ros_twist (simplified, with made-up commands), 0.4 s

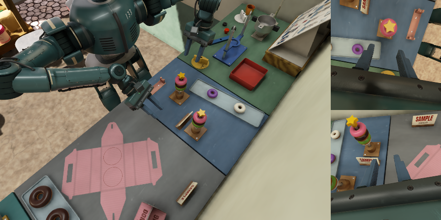R 476 -71 999, 71 31 -64, 40 -92 0, 34. L 385 185 1066, 5 -27 -96, -99 -16 -1, 48. Base. Camera 778 -269 1627, -40 31 -86, 62 78 0

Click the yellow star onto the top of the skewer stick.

right_twist: {linear: {x: 0.000, y: 0.000, z: 0.000}, angular: {x: 0.00, y: 0.00, z: 0.00}}
right_gripper: {position: 0.034}
left_twist: {linear: {x: -0.004, y: 0.027, z: 0.020}, angular: {x: 0.00, y: 0.00, z: 0.00}}
left_gripper: {position: 0.048}
cmd_vel: {linear: {x: 0.000, y: 0.000}, angular: {z: 0.000}}
